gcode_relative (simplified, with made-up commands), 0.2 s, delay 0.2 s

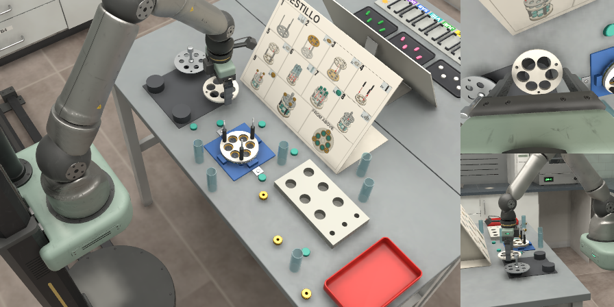R 525 87 891, 0 0 -100, -25 -97 0, 101. Base. Camera -67 -767 2004, 35 47 -81, 81 -59 0

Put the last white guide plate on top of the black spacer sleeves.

G91 G1 X-6.9 Y-17.6 Z34.2 A0.0 B-0.1 C-3.9 S95.6
